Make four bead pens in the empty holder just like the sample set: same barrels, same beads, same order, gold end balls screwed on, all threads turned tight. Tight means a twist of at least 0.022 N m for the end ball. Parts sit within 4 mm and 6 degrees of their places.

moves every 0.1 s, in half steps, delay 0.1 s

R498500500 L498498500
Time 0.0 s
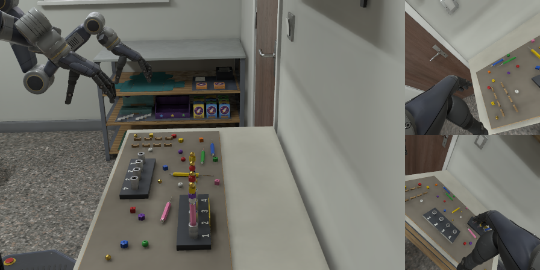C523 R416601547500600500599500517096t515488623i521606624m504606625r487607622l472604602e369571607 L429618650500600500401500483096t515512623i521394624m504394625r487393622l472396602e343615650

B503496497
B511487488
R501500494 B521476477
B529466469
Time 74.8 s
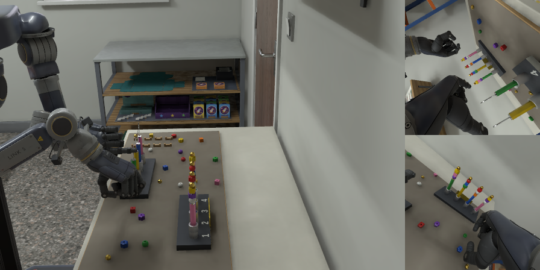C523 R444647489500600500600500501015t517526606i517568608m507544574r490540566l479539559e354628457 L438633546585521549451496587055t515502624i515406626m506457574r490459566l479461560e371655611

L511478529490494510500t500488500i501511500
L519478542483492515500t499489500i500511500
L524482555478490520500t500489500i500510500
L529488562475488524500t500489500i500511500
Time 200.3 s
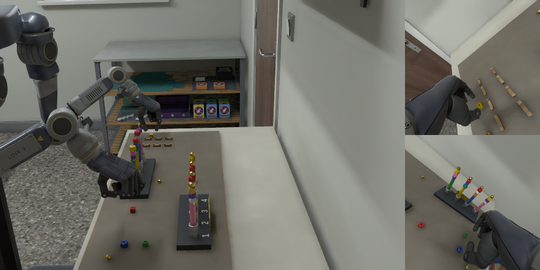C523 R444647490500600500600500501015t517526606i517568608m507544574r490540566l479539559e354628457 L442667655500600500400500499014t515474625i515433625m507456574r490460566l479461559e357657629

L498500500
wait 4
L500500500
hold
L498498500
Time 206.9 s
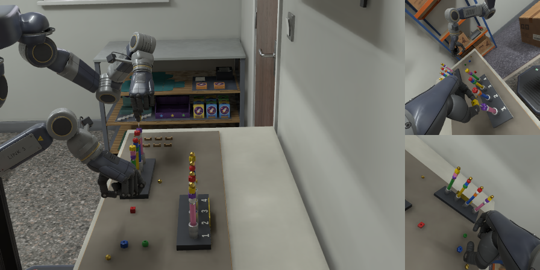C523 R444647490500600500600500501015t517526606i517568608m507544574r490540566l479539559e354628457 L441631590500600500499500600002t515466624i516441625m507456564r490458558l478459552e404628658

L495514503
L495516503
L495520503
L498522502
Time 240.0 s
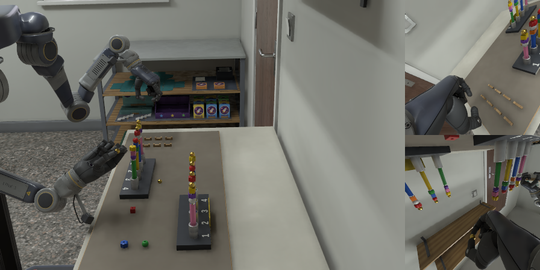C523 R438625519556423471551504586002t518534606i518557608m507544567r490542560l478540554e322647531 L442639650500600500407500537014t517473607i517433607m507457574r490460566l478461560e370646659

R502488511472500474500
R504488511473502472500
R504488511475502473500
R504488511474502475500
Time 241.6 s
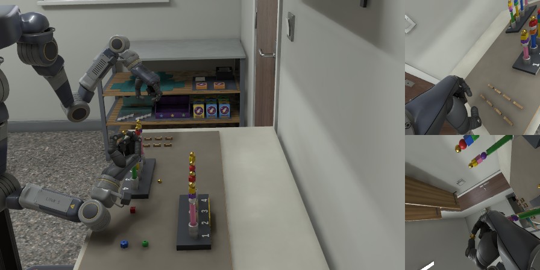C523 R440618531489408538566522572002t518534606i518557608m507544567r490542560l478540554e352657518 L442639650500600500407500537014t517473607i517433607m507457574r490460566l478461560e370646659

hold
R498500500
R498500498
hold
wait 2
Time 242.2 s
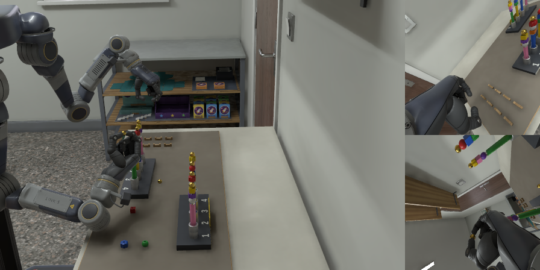C523 R440618531489408538566522572002t518534606i518557608m507544567r490542560l478540554e352657518 L442639650500600500407500537014t517473607i517433607m507457574r490460566l478461560e370646659

R499502504488502488500
R502504509478502476500
R504504511475502473500
R502504511472504474500
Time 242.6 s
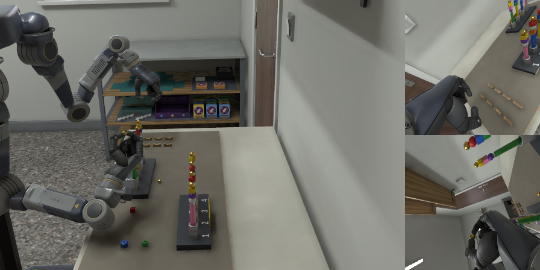C523 R440619533477416550570521568002t518534606i518557608m507544567r490542560l478540554e358657516 L442639650500600500407500537014t517473607i517433607m507457574r490460566l478461560e370646659

R502502511472504474500
R502502513475502473500
R500502512475502473500
R502502511472504474500
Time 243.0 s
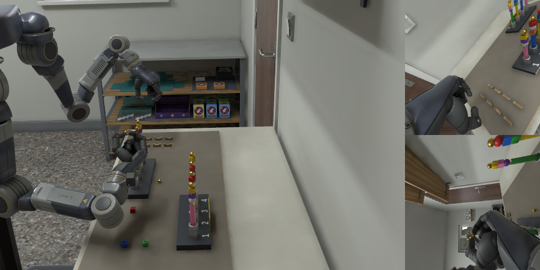C523 R440621537464434566576520562002t518534606i518557608m507544567r490542560l478540554e365657513 L442639650500600500407500537014t517473607i517433607m507457574r490460566l478461560e370646659

R502502511472504474500
R500502512472502474500
R499500514472502474500
R499500514472504474500
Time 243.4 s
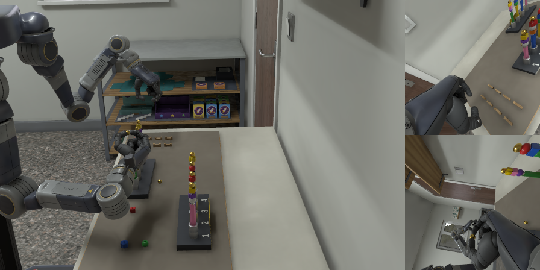C523 R440623540455458579581517556002t518534606i518557608m507544567r490542560l478540554e370656510 L442639650500600500407500537014t517473607i517433607m507457574r490460566l478461560e370646659

R500502512472504476500
R500502512472502476500
R499500514472502476500
R499500514472502476500
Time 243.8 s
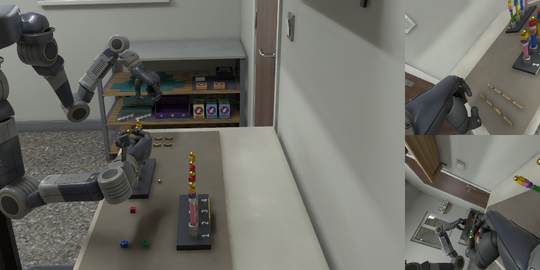C523 R441624544451485586585514551002t518534606i518557608m507544567r490542560l478540554e373655508 L442639650500600500407500537014t517473607i517433607m507457574r490460566l478461560e370646659

R499500514472502476500
R499500514472504476500
R499500516472504476500
R497502516470502478500
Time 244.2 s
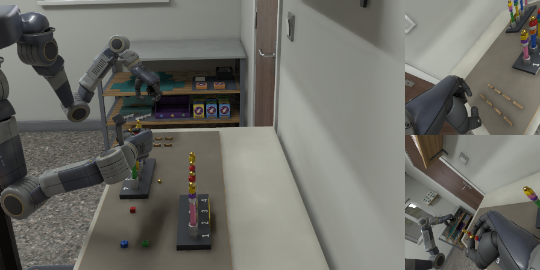C523 R441626547453513587588509546002t518534606i518557608m507544567r490542560l478540554e376654507 L442639650500600500407500537014t517473607i517433607m507457574r490460566l478461560e370646659

R497502516470502478500
R497500516470502478500
R497500516469502480500
R497502518469502480500
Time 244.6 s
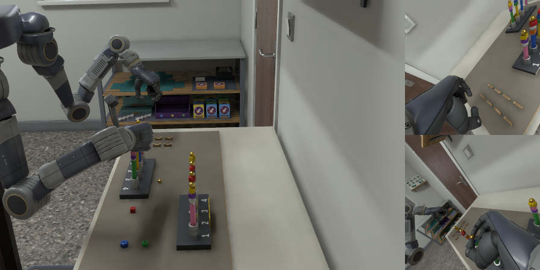C523 R441627551458540581590506543002t518534606i518557608m507544567r490542560l478540554e378653506 L442639650500600500407500537014t517473607i517433607m507457574r490460566l478461560e370646659

R497502518469502480500
R497502518469502480500
R499502518469504480500
R497502518469504482500
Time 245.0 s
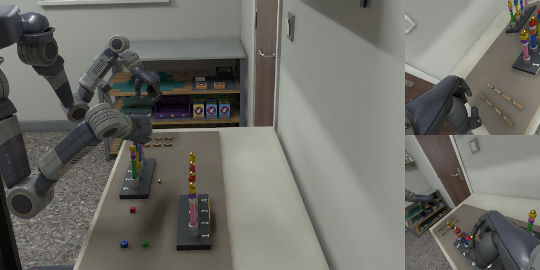C523 R442629554468564569591502540002t518534606i518557608m507544567r490542560l478540554e381653505 L442639650500600500407500537014t517473607i517433607m507457574r490460566l478461560e370646659

R496502520466502484500
R496502520466502484500
R496504520466504484500
R496504520466504484500e530484481
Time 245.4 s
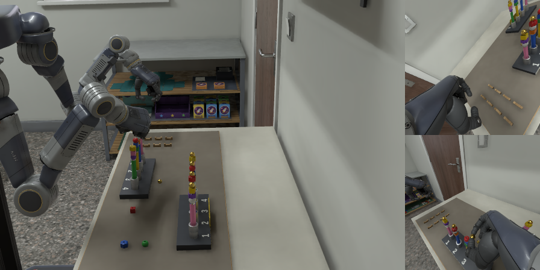C523 R442631558479584551593501538002t518534606i518557608m507544567r490542560l478540554e386651504 L442639650500600500407500537014t517473607i517433607m507457574r490460566l478461560e370646659

R496504520466502485500e536478472
R497506518468504486500e537476476
R497508516474504487500e532478480
R497510514479502490500e528480481
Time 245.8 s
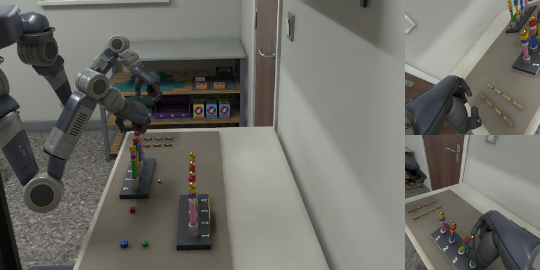C523 R442633561489595530593500536002t518534606i518557608m507544567r490542560l478540554e394646499 L442639650500600500407500537014t517473607i517433607m507457574r490460566l478461560e370646659

R497510507487500495500e519484485
R497508504492500499500e510490490
R498504500e503496493
hold
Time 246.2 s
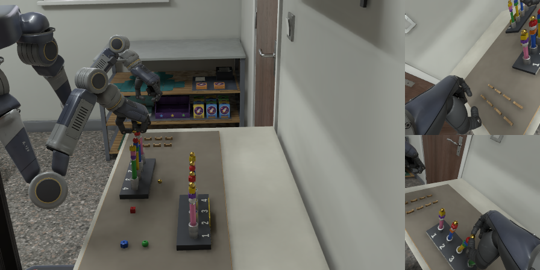C523 R442635562491597522594500535002t518534606i518557608m507544567r490542560l478540554e396643496 L442639650500600500407500537014t517473607i517433607m507457574r490460566l478461560e370646659

R498500500
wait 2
R498500500
R500504500e500496490
R500508500e499496484
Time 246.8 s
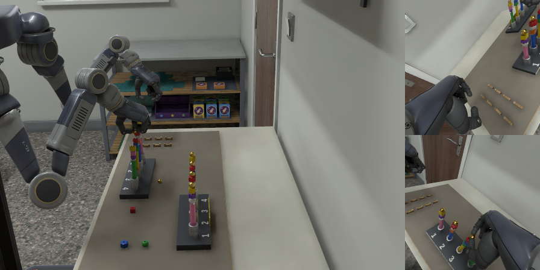C523 R442635563491597523594500535002t518534606i518557608m507544567r490542560l478540554e396643495 L442639650500600500407500537014t517473607i517433607m507457574r490460566l478461560e370646659

R500510498e497498485
R500512500e494500487
R500512500e494498487
R498508500e496498487
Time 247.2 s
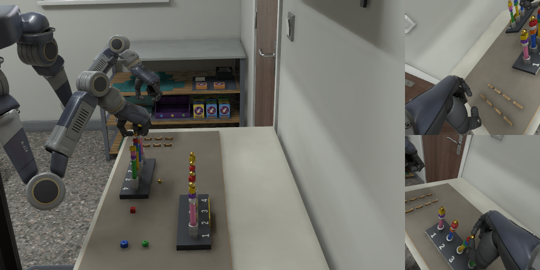C523 R442638563491597522594500535002t518534606i518557608m507544567r490542560l478540554e395643492 L442639650500600500407500537014t517473607i517433607m507457574r490460566l478461560e370646659

R498504500e498496487
R498502498e500498492
Re500500498
hold
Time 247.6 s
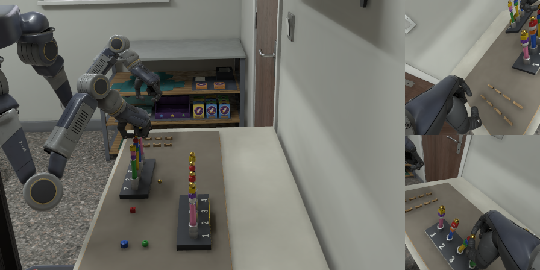C523 R442639563491597523594500535002t518534606i518557608m507544567r490542560l478540554e395642491 L442639650500600500407500537014t517473607i517433607m507457574r490460566l478461560e370646659

Ri501496497
Rt499500500i501497498
Rt499500500i500499500e501496494
Rt500499500i500501500
Rt500498500i499502500e501496492
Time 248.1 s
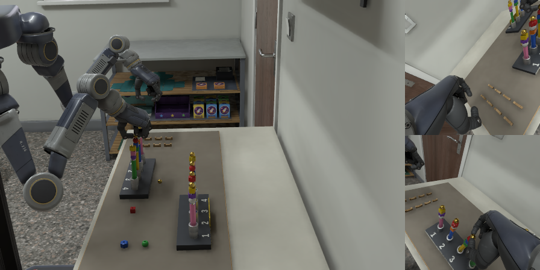C523 R442639563491597523593500536003t517533606i518558609m507544567r490542560l478540554e395641490 L442639650500600500407500537014t517473607i517433607m507457574r490460566l478461560e370646659

Rt501496502i500503500
Rt500495501i499504500
Rt500493501i499508500m500499503r500500502l500500502
Rt499497499m500499505r500500503l501498503
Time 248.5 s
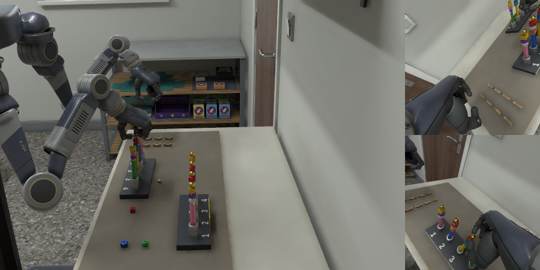C523 R442639563491597523594500535011t518528607i518563608m507544568r490541560l478540555e396641489 L442639650500600500407500537014t517473607i517433607m507457574r490460566l478461560e370646659

Rm499499505
Rm499500504r500500502l501499503
Rr500500502
Ri500500499e503496493
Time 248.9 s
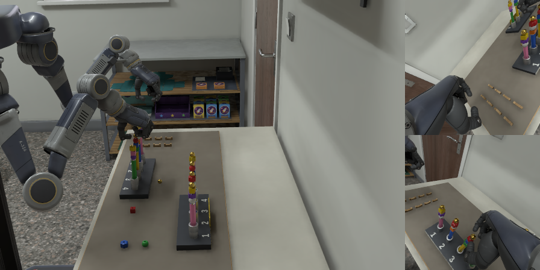C523 R442639563491597523594500535014t517527606i517568608m506543573r490541564l479539558e396641489 L442639650500600500407500537014t517473607i517433607m507457574r490460566l478461560e370646659

R498498500r500500502l500500501
R498490500r500499501
R498482500502502500500
R500476500504508503500r500499501
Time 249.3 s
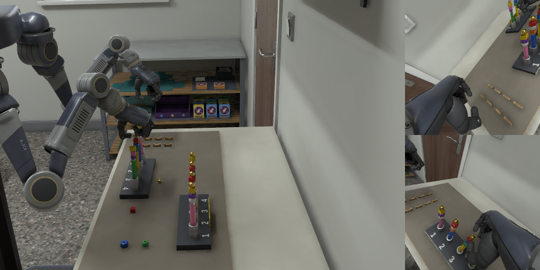C523 R442637563491597523594500535014t517527606i517567607m506543574r490541565l479539559e398639488 L442639650500600500407500537014t517473607i517433607m507457574r490460566l478461560e370646659

R504476501507512507500
R507482503512518512500
R509490506515524515500
R511496504515528515500
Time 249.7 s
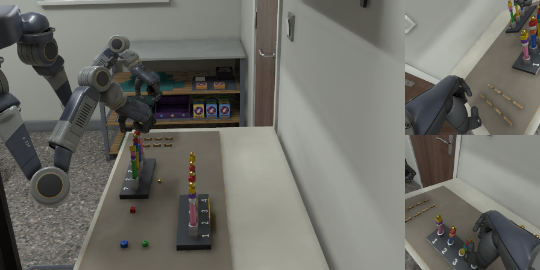C523 R444633564487594533597506522014t517527606i517567607m506543574r490540566l479539559e401638490 L442639650500600500407500537014t517473607i517433607m507457574r490460566l478461560e370646659

R511500504515528517500
R511500504517528517500
R511500504517528517500
R511500504517528517500
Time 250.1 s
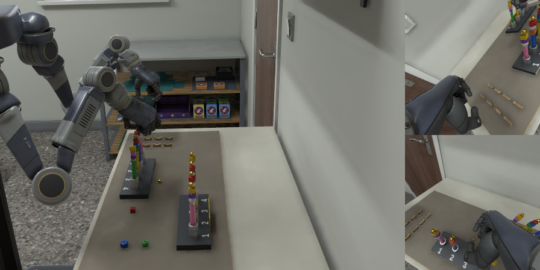C523 R447633566484587547598518502014t517527606i517567607m506543574r490540566l479539559e401639493 L442639650500600500407500537014t517473607i517433607m507457574r490460566l478461560e370646659

R514500503515528517500
R514502503515528517500
R512500502515530517500
R512500500515530517500
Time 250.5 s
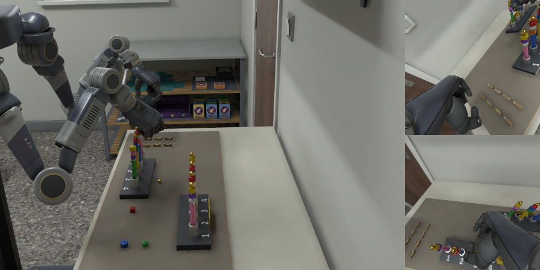C523 R450633567485578561593532483014t517527606i517567607m506543574r490540566l479539559e401640495 L442639650500600500407500537014t517473607i517433607m507457574r490460566l478461560e370646659

R514500501515528517500
R514502501515528517500e502498500
R514502501515530517500e503496494
R514500499515530517500
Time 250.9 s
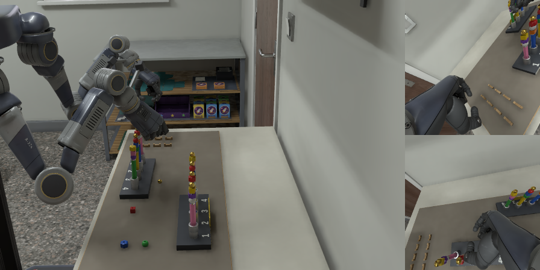C523 R454633568490568572583546468014t517527606i517567607m506543574r490540566l479539559e401640496 L442639650500600500407500537014t517473607i517433607m507457574r490460566l478461560e370646659

R514500499515528517500
R514502499515528517500
R514502499515528517500
R514502499515530517500
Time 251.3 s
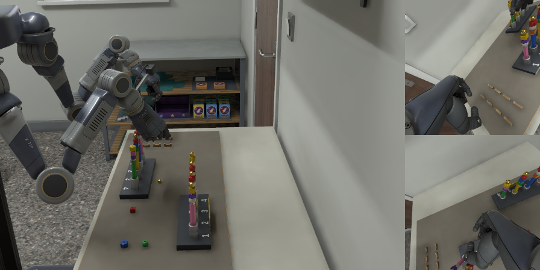C523 R458633568498558581567561458014t517527606i517567607m506543574r490540566l479539559e401641498 L442639650500600500407500537014t517473607i517433607m507457574r490460566l478461560e370646659

R514502499515530517500
R514502499515530517500
R513504498515528517500
R513504496515528517500
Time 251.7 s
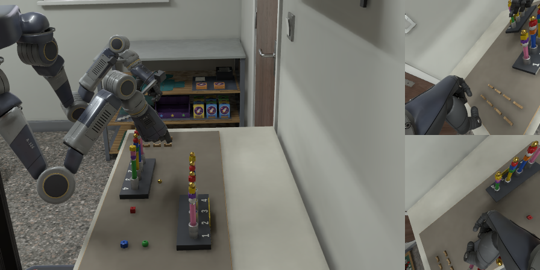C523 R462634569510549587547574453014t517527606i517567607m506543574r490540566l479539559e400642500 L442639650500600500407500537014t517473607i517433607m507457574r490460566l478461560e370646659

R515504497515528519500
R515504497513530519500
R513506496513530517500
R511506496513528517500
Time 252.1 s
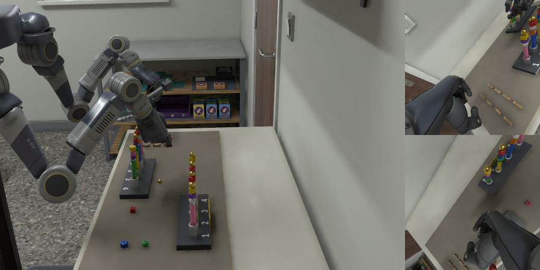C523 R466635568524542588525585453014t517527606i517567607m506543574r490540566l479539559e400642502 L442639650500600500407500537014t517473607i517433607m507457574r490460566l478461560e370646659

R511506496513528519500e499506516
R511508494515530519500
R511510496515530519500
R511508494513528519500
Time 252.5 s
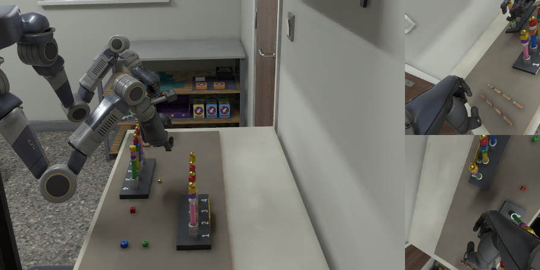C523 R470636567538537585502591459014t517527606i517567607m506543574r490540566l479539559e400643505 L442639650500600500407500537014t517473607i517433607m507457574r490460566l478461560e370646659

R509508494511528518500
R507510493511530518500
R507510493513530519500
R507510495512528521500
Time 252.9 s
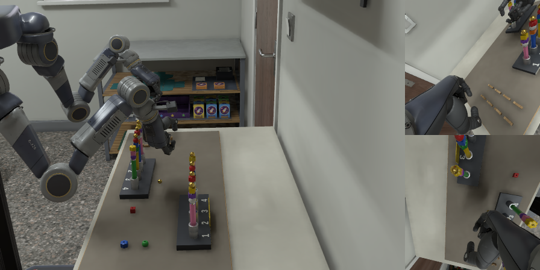C523 R473639566551536578481593470014t517527606i517567607m506543574r490540566l479539559e400644507 L442639650500600500407500537014t517473607i517433607m507457574r490460566l478461560e370646659

R507512495512528521500
R507512493513528519500
R505512493511528518500
R503512494510530520500
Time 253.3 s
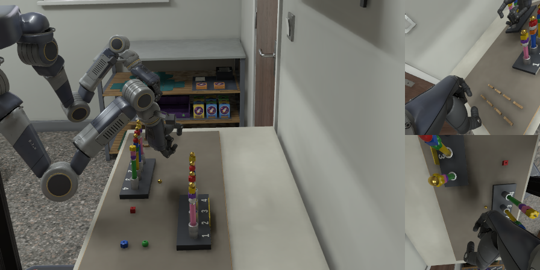C523 R475642564562537569461591485014t517527606i517567607m506543574r490540566l479539559e400644509 L442639650500600500407500537014t517473607i517433607m507457574r490460566l478461560e370646659

R503514494510530520500
R503514493510528520500
R503512493510528520500
R501512494510530520500
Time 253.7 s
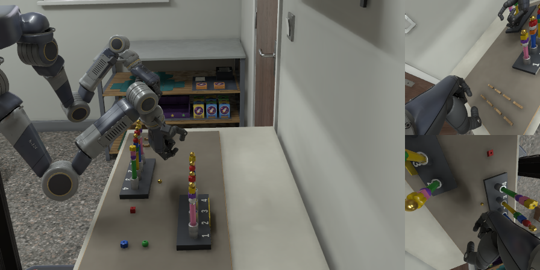C523 R476645563569543558446584503014t517527606i517567607m506543574r490540566l479539559e400644511 L442639650500600500407500537014t517473607i517433607m507457574r490460566l478461560e370646659

R501512494510530520500
R501514494510528522500e499500516
R499514496510528522500
R497514495508528522500
